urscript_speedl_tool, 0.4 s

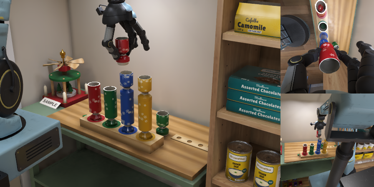R -70 360 1282, 7 100 5, 70 -8 71, 29, tips 0 -28 176, 30 95 176, 0 25 178, -30 95 176. Camera 717, 0 38 93, 100 1 0

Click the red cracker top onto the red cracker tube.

speedl(in_tool([0.251, -0.040, 0.067, -0.01, 0.00, 0.03]), a=5)
rq_move(232)
set_thumb([0.000, 0.000, 0.000])
set_index([0.000, 0.000, 0.000])
set_middle([0.000, 0.000, 0.000])
set_ring([0.000, 0.000, 0.000])
